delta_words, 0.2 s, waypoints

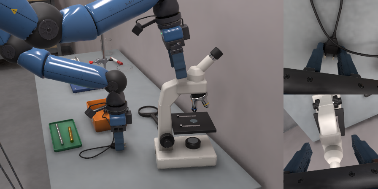R 93 308 864, 20 98 1, -6 0 100, 88. L -94 595 932, 0 100 0, -11 0 99, 33. Base. Camera 1411, -1 41 91, 100 3 0

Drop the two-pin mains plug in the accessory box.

R right 0 L right 1 up 19 away 10 tipaway 0 close 19 B500500500
